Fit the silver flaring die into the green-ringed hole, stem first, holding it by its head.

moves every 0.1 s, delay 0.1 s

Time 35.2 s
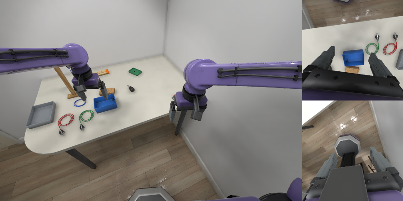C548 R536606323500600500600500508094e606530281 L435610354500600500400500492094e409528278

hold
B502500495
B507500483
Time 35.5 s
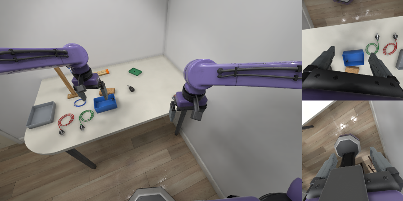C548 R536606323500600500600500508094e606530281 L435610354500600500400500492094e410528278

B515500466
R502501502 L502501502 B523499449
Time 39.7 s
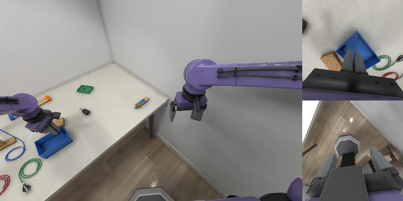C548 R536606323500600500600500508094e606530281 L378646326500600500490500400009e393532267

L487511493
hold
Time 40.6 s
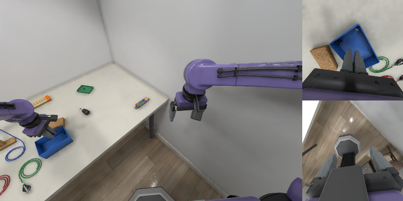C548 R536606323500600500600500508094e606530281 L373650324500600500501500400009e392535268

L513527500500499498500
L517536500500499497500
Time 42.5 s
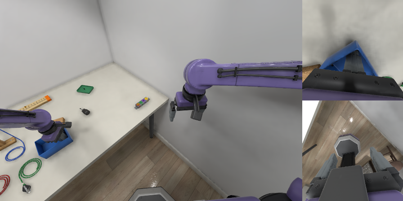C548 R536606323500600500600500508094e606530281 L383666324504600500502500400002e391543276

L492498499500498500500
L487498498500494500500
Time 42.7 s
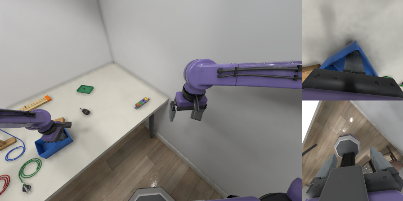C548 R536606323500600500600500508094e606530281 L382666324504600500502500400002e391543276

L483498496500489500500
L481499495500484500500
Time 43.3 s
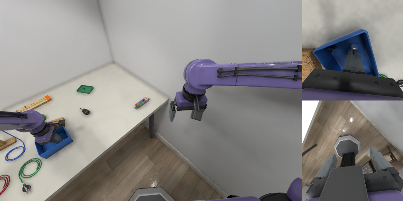C548 R536606323500600500600500508094e606530281 L374666322504600501528500404002e390544274

L482500493500478500500
L485500495500481500500
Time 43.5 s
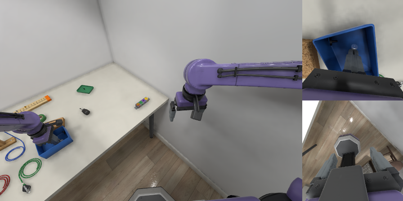C548 R536606323500600500600500508094e606530281 L372666321504600501536500407002e390544274

L489501496500486500500
hold
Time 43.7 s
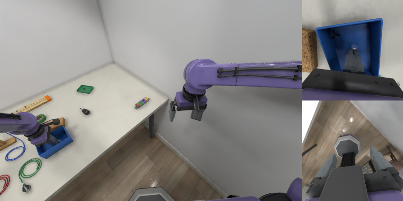C548 R536606324500600500600500508094e606530281 L369666320504600502546500411002e389544274

L497500498500496500522
hold
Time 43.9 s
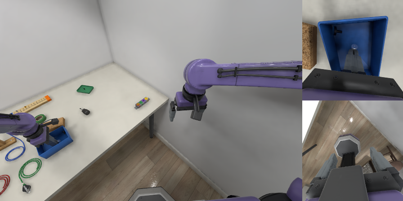C548 R536606323500600500600500508094e606530281 L369666320504600502550500413002e389544274

hold
L500500500
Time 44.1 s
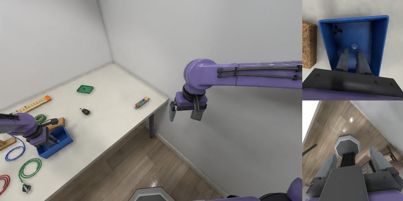C548 R536606323500600500600500508094e606530281 L368666320504600502550500414024e389544274

hold
hold
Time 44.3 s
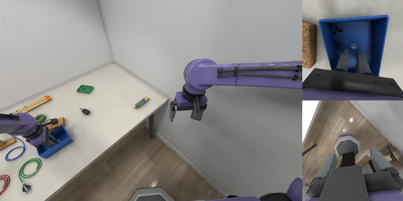C548 R536606324500600500600500508094e606530281 L368666320504600502550500414024e389544274

L500500500
hold
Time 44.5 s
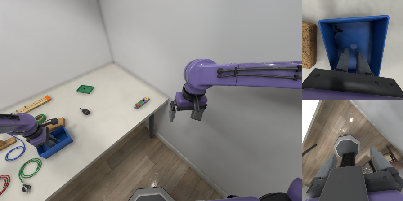C548 R536606323500600500600500508094e606530281 L368666320504600502550500414024e389544274

hold
L501500501499499501500
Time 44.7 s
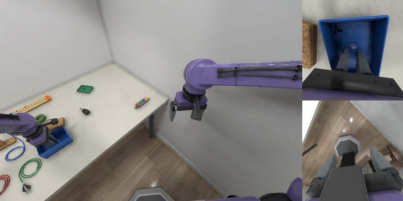C548 R536606323500600500600500508094e606530281 L368666320504600502550500413024e389544274

L503499502498498503500
L505499504497496505500
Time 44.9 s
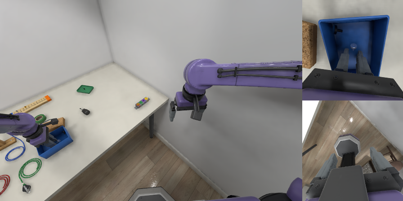C548 R536606324500600500600500508094e606530281 L368666320504600502550500414024e389544274

L508498505496494507500e521494519
L509498506495493508500
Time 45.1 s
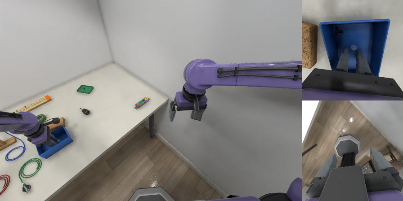C548 R536606324500600500600500508094e606530281 L369666321501600500552500415024e391543276

L510498507494493508500
L509498507495494508500
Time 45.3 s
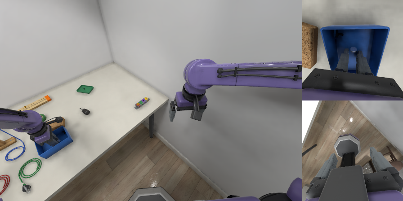C548 R536606323500600500600500508094e606529281 L370665321497600497555500417024e395542279

L510499507495494508500
L510500507496495506500
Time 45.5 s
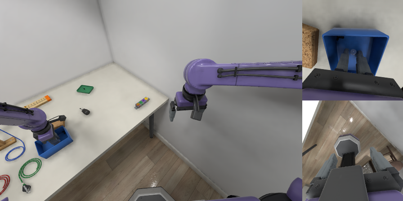C548 R536606323500600500600500508094e606529281 L372665322493600494558499419024e399542283

L510501507
L508502506499498502500
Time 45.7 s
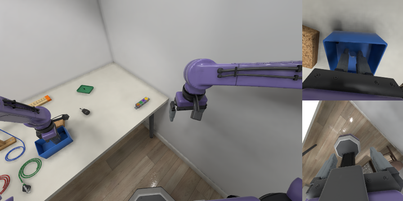C548 R536606323500600500600500508094e606529281 L373665323490599492560500420024e403542286

L506502504
L504501502
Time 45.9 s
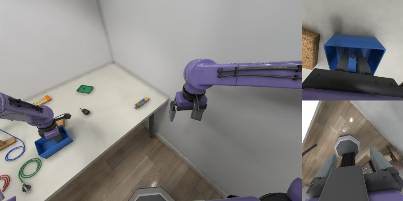C548 R536606323500600500600500508094e606529281 L374665324489599491561500421024e405542288

hold
hold
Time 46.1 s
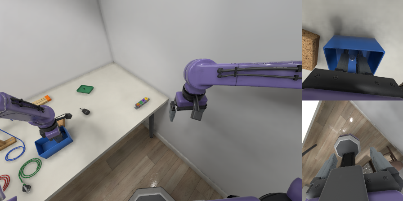C548 R536606323500600500600500508094e606529281 L375666325489599491561500421024e406542288

hold
hold
L500500500500500500476
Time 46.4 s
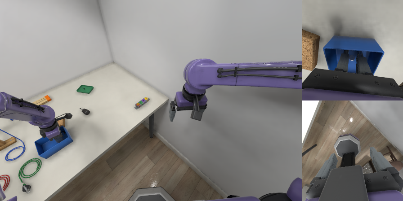C548 R536606323500600500600500508094e606530281 L375665325489599491561500421024e406542289

hold
hold
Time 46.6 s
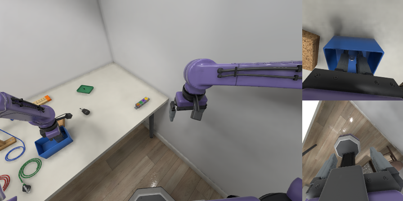C548 R536606323500600500600500508094e606530281 L375665325489599491561500421016e406542289

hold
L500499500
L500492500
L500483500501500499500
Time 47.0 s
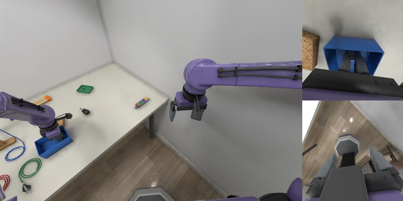C548 R536606323500600500600500508094e606530281 L375665325489599491561500421015e406542289

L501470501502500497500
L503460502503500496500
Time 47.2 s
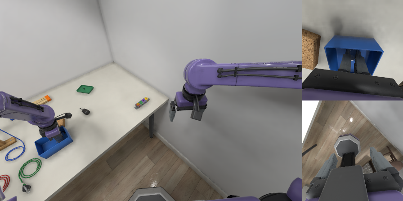C548 R536606323500600500600500508094e606530281 L375663325489599492561500421015e406539287

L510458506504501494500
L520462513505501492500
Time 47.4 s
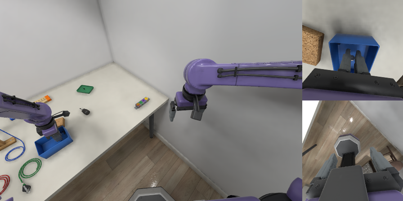C548 R536606323500600500600500508094e606530281 L376659325490599493561500421015e406537285

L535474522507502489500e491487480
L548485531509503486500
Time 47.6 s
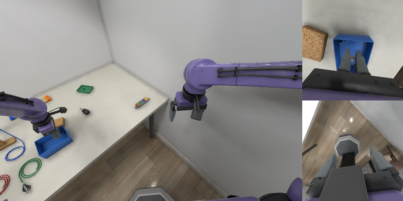C548 R536606324500600500600500508094e606530282 L379651327495600496561500421016e405532280

L558493538511504484500
L564497542512504483500
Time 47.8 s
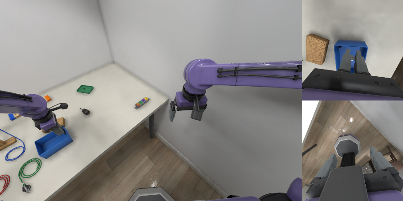C548 R536606324500600500600500508094e606530281 L384649330500600500560500420015e404532279

L567499543512504483500
L568500543512504482500
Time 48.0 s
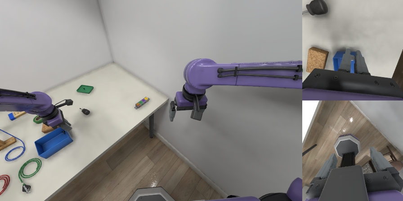C548 R536606323500600500600500508094e606529281 L393648337508600505558499419015e403532278

L568501543512504482500
L568501543512504482500e486525510
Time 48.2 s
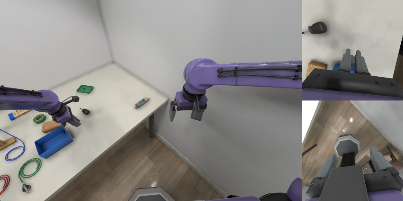C548 R536606324500600500600500508094e606529281 L403648343517598511556499417015e402534279

L568502543512504482500
L568501543512503482500
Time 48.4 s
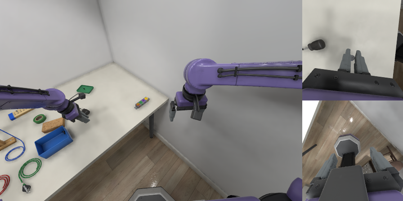C548 R536606324500600500600500508094e606529281 L413649349526595516554499416015e400538281

L567502543512503481500
L567502543512503481500
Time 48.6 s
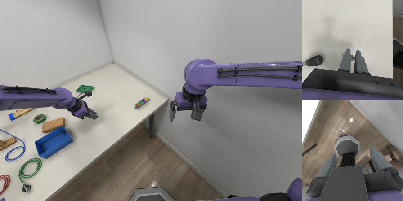C548 R536606324500600500600500508094e606530281 L424649356535591521552499415015e399542283

L567503543512504481500
L567504542511504481500
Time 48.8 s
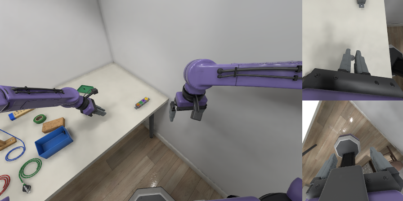C548 R536606324500600500600500508094e606530281 L436650364546585526550499414015e398551288

L567505542511504481500
L566505541511503481500
